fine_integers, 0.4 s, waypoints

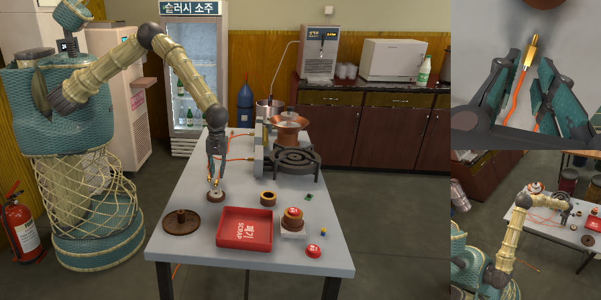R 771 -585 853, 0 0 -100, -99 17 0, 25. Camera 749 -1649 1448, 5 90 -43, 100 -5 0
77074,-58532,85324,20204,-23989,-16,2479

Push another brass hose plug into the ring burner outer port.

77501,-58453,81610,20030,-24126,-47,2480
